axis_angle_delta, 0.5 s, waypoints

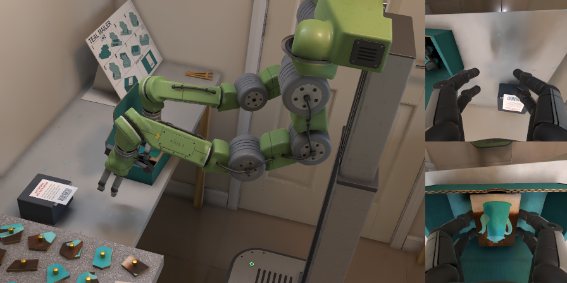R 547 12 43, 10 -1 -100, 4 100 0, 71, tips 19 -43 146, 18 44 147, -18 43 147, -18 -44 147. L 551 268 124, 31 -15 -94, 5 99 -14, 59, tips 19 37 147, 18 -38 147, -18 -37 147, -18 38 146. Base. Camera 62 1290 1135, 16 -78 -61, -96 -26 7

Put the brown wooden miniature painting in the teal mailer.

right position: 0.7 0.0 -2.4; rotation: 0.38 -0.92 -0.13 0.3; gripper: 5.6; thumb: 0.0 0.9 -0.1; index: 0.0 -1.4 -0.1; middle: 0.0 -1.8 -0.2; ring: 0.0 1.5 -0.2
left position: 0.0 0.0 0.0; gripper: 5.9; thumb: 0.0 -0.1 0.0; index: 0.0 0.1 0.0; middle: 0.0 0.0 0.1; ring: 0.0 0.0 0.0
base: 0.0 0.0 0.0
